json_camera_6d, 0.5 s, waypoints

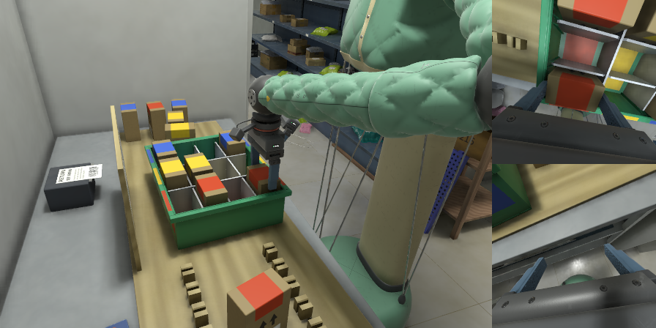R 91 -85 1271, -58 75 32, -17 -50 85, 110. L 44 26 888, -2 87 50, -38 -47 80, 94. Base. Camera 597, 2 -87 -50
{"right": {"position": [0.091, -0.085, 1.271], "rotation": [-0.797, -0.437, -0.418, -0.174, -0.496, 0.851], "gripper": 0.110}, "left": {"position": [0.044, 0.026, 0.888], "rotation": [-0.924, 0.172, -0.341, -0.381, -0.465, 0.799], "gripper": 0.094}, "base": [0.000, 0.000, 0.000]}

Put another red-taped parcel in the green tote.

{"right": {"position": [0.091, -0.085, 1.271], "rotation": [-0.797, -0.437, -0.418, -0.174, -0.496, 0.851], "gripper": 0.110}, "left": {"position": [0.043, 0.026, 0.888], "rotation": [-0.924, 0.172, -0.341, -0.382, -0.465, 0.799], "gripper": 0.104}, "base": [0.000, 0.000, 0.000]}
